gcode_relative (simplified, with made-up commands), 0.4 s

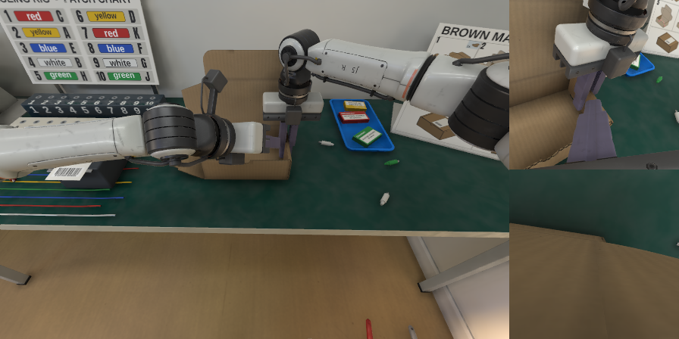R 574 -109 825, -1 0 -100, -5 -100 0, 8. L 516 -66 913, 54 -62 -57, -48 -78 39, 0. Base. Head -3 49. Camera 148 -4 1242, 66 -3 -75, -5 -100 0

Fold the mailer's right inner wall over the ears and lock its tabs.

T1 G91 G1 X0.5 Y-0.4 Z-3.0 A-0.1 B0.3 C-1.1 S0.0
T2 G91 G1 X1.0 Y-22.8 Z-26.5 A-1.8 B-2.0 C-0.8 S0.1
